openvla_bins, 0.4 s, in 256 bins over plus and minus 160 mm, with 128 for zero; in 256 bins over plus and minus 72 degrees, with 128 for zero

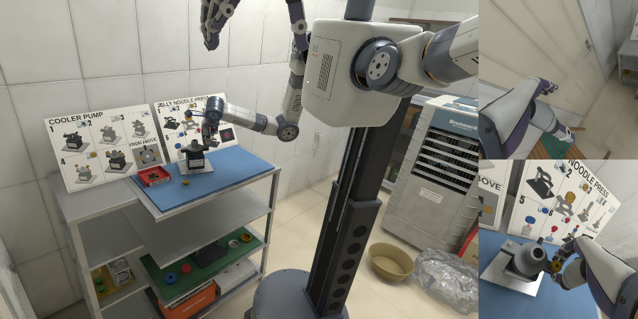R -148 -77 1276, -6 88 46, -25 -46 85, 17, tips 13 31 124, 24 64 125, 6 61 124, -10 40 62, -21 40 55. L 23 -149 348, -6 88 47, 97 -5 22, 96, tips 15 12 123, 21 -106 124, 4 -106 125, -13 -107 122, -28 -104 102. Camera 676, 6 -88 -47

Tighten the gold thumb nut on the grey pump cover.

128 127 128 125 174 153 5 126 119 131 129 133 130 128 131 129 128 128 126 128 128 127 128 128 128 128 128 128 255 128 128 128 128 128 128 128 128 128 128 128 128 128 128 128
